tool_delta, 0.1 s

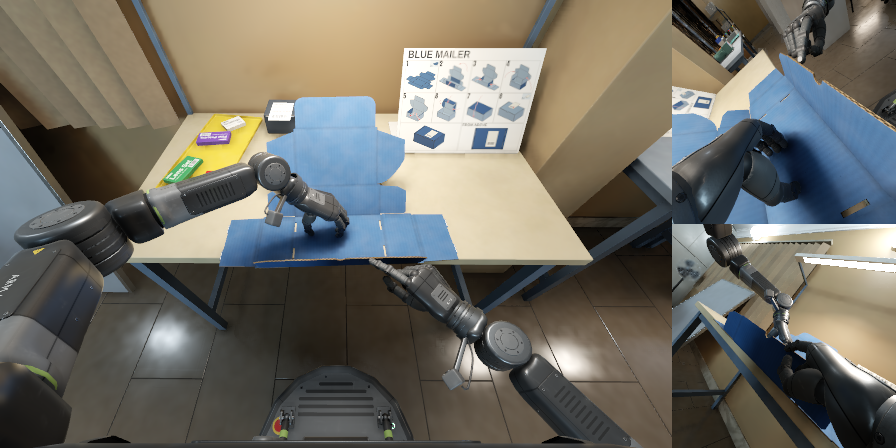R 121 531 237, -52 67 52, -48 -74 48, 0, tips 33 78 95, 31 119 117, 5 41 64, -10 38 59, -22 37 54. L -30 537 379, 0 100 1, -100 0 -1, 53, tips 14 -13 124, 21 -81 125, 4 -81 125, -12 -82 122, -27 -84 109. Base. Head 0 49. Camera 1334, 0 80 60, 100 0 0

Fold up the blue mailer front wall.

R486475492511505492500t500501500i498483507m500500500r500500500l500500500 L503503508500501500503t502502501i500499500m500501500r500500500l500500500 B500500500
